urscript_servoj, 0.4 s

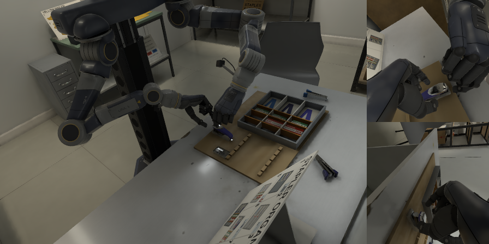R joints 73 45 -118 125 27 -41 -42, 397 -35 813, 71 7 -70, -4 100 5, 20, tips 15 22 124, 16 72 125, 6 43 74, -10 40 66, -22 39 59. L joints 23 79 -94 76 112 -61 -40, 452 -24 824, -20 0 -98, -4 100 1, 20, tips 15 -22 124, 15 -71 125, 6 -43 74, -10 -40 66, -22 -39 59. Torso joints 492. Base. Camera 914 -574 1397, -62 50 -61, 71 69 -16
servoj([1.2775, 0.7797, -2.0535, 2.1867, 0.4648, -0.7186, -0.7414]) # right
rq_move(202) # right
set_thumb([0.015, 0.022, 0.124]) # right
set_index([0.016, 0.072, 0.125]) # right
set_middle([0.006, 0.043, 0.074]) # right
set_ring([-0.010, 0.040, 0.066]) # right
set_little([-0.022, 0.039, 0.059]) # right
servoj([0.4021, 1.3732, -1.6325, 1.3325, 1.9532, -1.0631, -0.6973]) # left
rq_move(201) # left
set_thumb([0.015, -0.022, 0.124]) # left
set_index([0.015, -0.071, 0.125]) # left
set_middle([0.006, -0.043, 0.074]) # left
set_ring([-0.010, -0.040, 0.066]) # left
set_little([-0.022, -0.039, 0.059]) # left
set_torso([0.492])
set_base([0.000, 0.000, 0.0000])

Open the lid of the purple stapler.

servoj([1.2766, 0.7840, -2.0506, 2.1881, 0.4712, -0.7208, -0.7412]) # right
rq_move(201) # right
set_thumb([0.014, 0.022, 0.124]) # right
set_index([0.015, 0.072, 0.125]) # right
set_middle([0.007, 0.043, 0.074]) # right
set_little([-0.021, 0.039, 0.059]) # right
servoj([0.3652, 1.3613, -1.6200, 1.2961, 1.9645, -1.0828, -0.7382]) # left
set_index([0.014, -0.071, 0.125]) # left
set_base([0.000, 0.000, -0.0003])
